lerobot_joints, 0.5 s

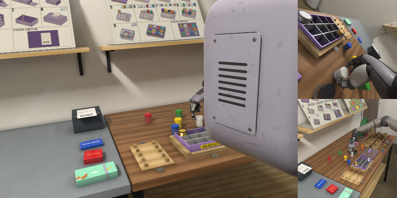R joints 102 56 43 65 -23 -59 -98, 516 -316 42, 0 0 -100, 26 97 0, 25, tips 13 13 104, 13 65 106, 5 37 62, -8 34 56. Torso joints 765. Base. Camera -136 309 367, 83 -50 -26, -53 -85 -7
{"j1.pos": 101.9, "j2.pos": 56.4, "j3.pos": 43.2, "j4.pos": 64.6, "j5.pos": -22.7, "j6.pos": -58.7, "j7.pos": -98.3, "grip.pos": 31, "thumb_x.pos": 12.8, "thumb_y.pos": 13.1, "thumb_z.pos": 104.4, "index_x.pos": 12.9, "index_y.pos": 64.5, "index_z.pos": 105.6, "middle_x.pos": 5.2, "middle_y.pos": 36.7, "middle_z.pos": 62.5, "ring_x.pos": -8.2, "ring_y.pos": 34.0, "ring_z.pos": 55.8, "t1.pos": 764.9, "forward.pos": 0.0, "left.pos": 0.0, "turn_left.pos": 0.0}

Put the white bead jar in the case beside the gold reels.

{"j1.pos": 101.7, "j2.pos": 56.3, "j3.pos": 43.2, "j4.pos": 64.5, "j5.pos": -22.7, "j6.pos": -58.7, "j7.pos": -98.4, "grip.pos": 18, "thumb_x.pos": 12.9, "thumb_y.pos": 19.8, "thumb_z.pos": 104.5, "index_x.pos": 13.0, "index_y.pos": 55.3, "index_z.pos": 105.6, "middle_x.pos": 5.1, "middle_y.pos": 36.7, "middle_z.pos": 63.2, "ring_x.pos": -8.2, "ring_y.pos": 33.2, "ring_z.pos": 55.3, "t1.pos": 764.9, "forward.pos": -0.1, "left.pos": 0.1, "turn_left.pos": 0.0}
